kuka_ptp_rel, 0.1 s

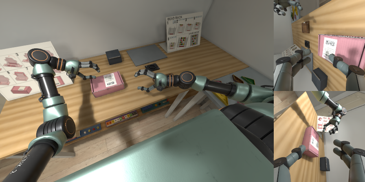R joints -25 75 133 134 -16 -58, 435 -168 181, 52 83 -23, 36 3 93, 69, tips 0 -44 146, 12 43 147, -12 43 147. L joints 45 -1 78 56 -110 -64, 597 48 176, -2 -78 -62, 2 62 -78, 44, tips 0 32 146, 12 -29 146, -12 -29 146. Torso joints 632. Base. Head -22 55. Camera 120 -28 583, 53 -21 -82, -37 -93 0

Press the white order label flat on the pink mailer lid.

R: GRIP(70.1)
L: PTP_REL {A1 -0.62, A2 3.53, A3 2.22, A4 4.03, A5 -1.11, A6 1.34}
L: GRIP(42.6)
